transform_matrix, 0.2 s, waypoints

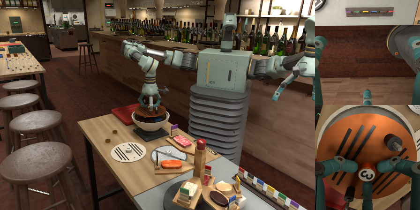R 378 -298 929, 0 0 -100, 89 -45 0, 37, tips 0 -26 132, 23 13 132, -23 13 132. L 527 363 1141, 0 0 -100, 0 -100 0, 142, tips 0 82 147, 71 -41 147, -71 -41 147. Base. Camera 1375 259 1411, -82 -43 -37, -46 89 0
right matrix: 0.447 0.894 -0.004 0.378 0.894 -0.447 -0.001 -0.298 -0.003 -0.003 -1.000 0.929; gripper: 0.037; thumb: 0.000 -0.026 0.132; index: 0.023 0.013 0.132; middle: -0.023 0.013 0.132
left matrix: 1.000 0.001 -0.001 0.527 0.001 -1.000 -0.001 0.363 -0.001 0.001 -1.000 1.141; gripper: 0.142; thumb: 0.000 0.082 0.147; index: 0.071 -0.041 0.147; middle: -0.071 -0.041 0.147
base: 0.000 0.000 0.000

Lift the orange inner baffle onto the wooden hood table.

right matrix: 0.447 0.895 -0.002 0.378 0.895 -0.447 0.000 -0.298 -0.001 -0.002 -1.000 0.927
